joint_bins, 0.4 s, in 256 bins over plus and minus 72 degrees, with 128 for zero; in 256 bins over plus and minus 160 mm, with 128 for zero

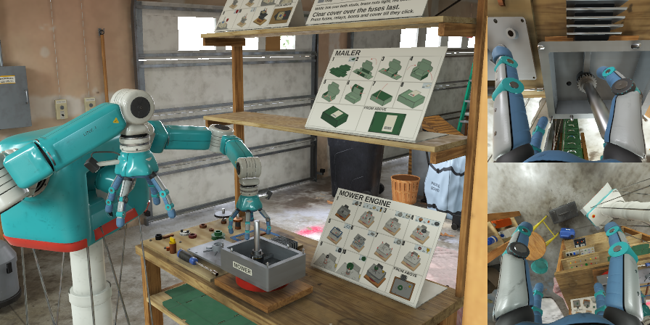R joints 73 75 -39 111 107 -113 -33, 389 -326 443, 0 1 -100, 0 100 1, 126, tips 0 -73 123, 72 0 123, 0 72 123, -72 0 123. L joints 60 66 -68 110 -99 80 69, 423 295 184, 0 -1 -100, 97 23 0, 106, tips 0 60 123, 94 0 111, 0 -60 123, -96 0 108. Torso joints 638. Base. Camera 906 -1187 751, -31 93 -21, 95 32 -2

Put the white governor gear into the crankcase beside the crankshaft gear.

128 128 128 128 128 128 128 255 128 128 128 128 128 128 128 128 128 128 128 128 108 159 128 155 122 111 116 166 128 122 128 128 128 128 128 139 128 128 128 128 128 128 128 128
